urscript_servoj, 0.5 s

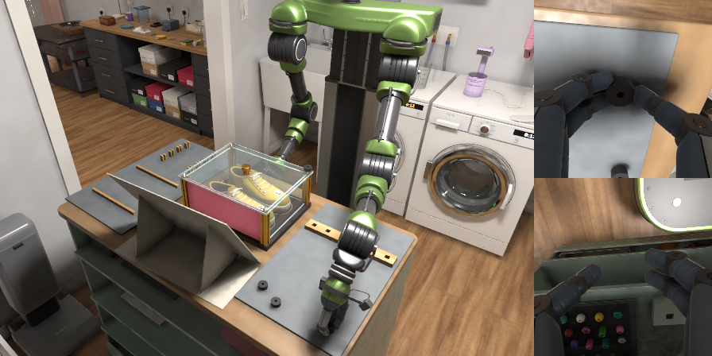R joints -4 -34 95 -43 -71 -68, 186 -284 548, 0 0 -100, 0 100 0, 42, tips 0 -30 145, 12 29 147, -12 29 147. L joints 16 49 51 14 -55 160, 807 398 890, 12 0 -99, 99 -1 12, 19, tips 0 17 144, 12 -18 146, -12 -19 147. Torso joints 558. Base. Camera 1413 647 1748, -68 -49 -55, -59 81 0
servoj([-0.0756, -0.5924, 1.6653, -0.7473, -1.2388, -1.1801]) # right
rq_move(171) # right
set_thumb([0.000, -0.030, 0.145]) # right
set_index([0.012, 0.029, 0.147]) # right
set_middle([-0.012, 0.029, 0.147]) # right
servoj([0.2741, 0.8579, 0.8831, 0.2474, -0.9522, 2.7996]) # left
rq_move(217) # left
set_thumb([0.000, 0.017, 0.144]) # left
set_index([0.012, -0.018, 0.146]) # left
set_middle([-0.012, -0.019, 0.147]) # left
set_torso([0.558])
set_base([0.000, 0.000, 0.0000])

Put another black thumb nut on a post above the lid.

rq_move(170) # right
set_thumb([0.000, -0.029, 0.146]) # right
servoj([0.1983, 0.7260, 1.3207, 0.3647, -1.2985, 2.6938]) # left
rq_move(248) # left
set_thumb([0.000, 0.008, 0.142]) # left
set_index([0.012, -0.012, 0.145]) # left
set_middle([-0.012, -0.010, 0.144]) # left
set_base([0.000, 0.000, -0.0001])
